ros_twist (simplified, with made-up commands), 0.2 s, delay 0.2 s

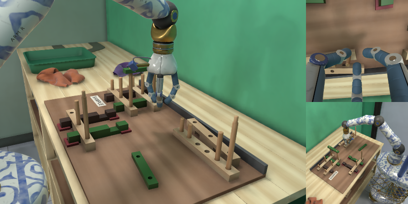R 590 136 137, -1 0 -100, 61 80 -1, 25, tips 0 -20 147, 18 10 147, -18 10 147. Base. Camera 195 -541 472, 44 81 -40, 88 -47 2

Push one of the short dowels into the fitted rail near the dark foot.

twist: {linear: {x: 0.085, y: -0.050, z: -0.072}, angular: {x: 0.02, y: -0.02, z: -0.09}}
gripper: {position: 0.025}
thumb: {thumb_x: 0.000, thumb_y: 0.000, thumb_z: 0.000}
index: {index_x: 0.000, index_y: 0.000, index_z: 0.000}
middle: {middle_x: 0.000, middle_y: 0.000, middle_z: 0.000}
cmd_vel: {linear: {x: 0.000, y: 0.000}, angular: {z: 0.00}}
